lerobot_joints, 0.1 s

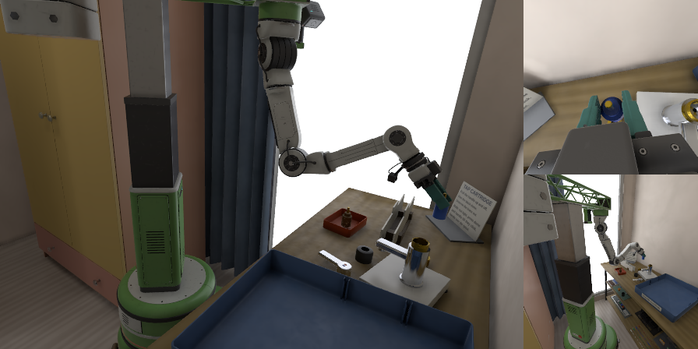R joints 71 16 -46 106 -4 -74 21, 775 -390 224, 53 -48 -70, -67 -74 0, 33. Torso joints 598. Base. Camera 129 -1162 582, 14 93 -34, 99 -13 5
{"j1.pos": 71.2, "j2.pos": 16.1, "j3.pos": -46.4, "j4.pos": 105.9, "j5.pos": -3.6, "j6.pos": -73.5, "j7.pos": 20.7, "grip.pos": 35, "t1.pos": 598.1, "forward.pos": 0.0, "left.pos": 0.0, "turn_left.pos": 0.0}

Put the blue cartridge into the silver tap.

{"j1.pos": 74.5, "j2.pos": 15.0, "j3.pos": -43.2, "j4.pos": 107.4, "j5.pos": -3.5, "j6.pos": -74.5, "j7.pos": 18.8, "grip.pos": 0, "t1.pos": 598.1, "forward.pos": 0.0, "left.pos": -0.1, "turn_left.pos": 0.0}
